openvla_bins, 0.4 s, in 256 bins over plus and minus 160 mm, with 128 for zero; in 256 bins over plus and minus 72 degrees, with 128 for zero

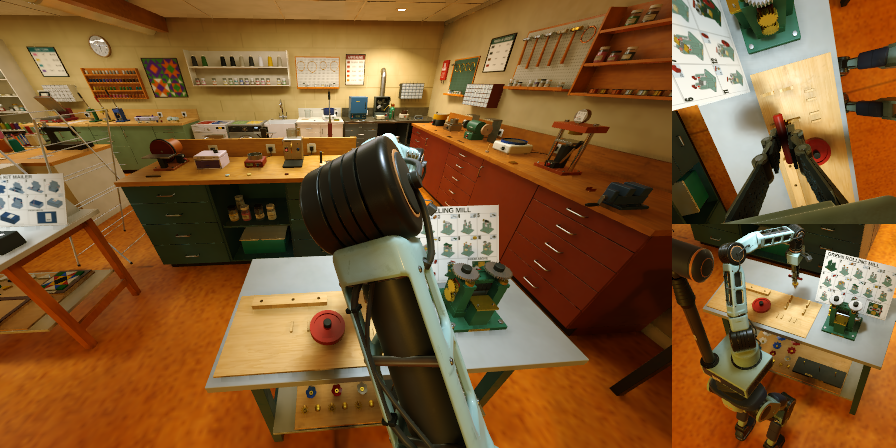R 158 93 664, -1 84 54, 7 54 -84, 13. Base. Camera 677, 0 -84 -54

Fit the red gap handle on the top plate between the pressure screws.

202 112 117 128 128 128 13 128 128 128
